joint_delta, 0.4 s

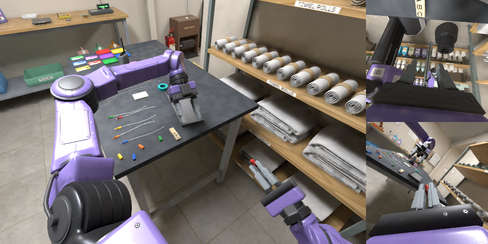R joints 93 25 59 107 106 -43 -48, 462 138 107, 25 96 13, 61 -26 75, 11. L joints 134 76 42 82 102 122 34, 443 401 136, -21 -68 -70, 96 -29 0, 50. Torso joints 615. Camera 105 62 557, 49 55 -68, 75 -66 0

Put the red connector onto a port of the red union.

R511504505509507509496494 L619522431491246628580500
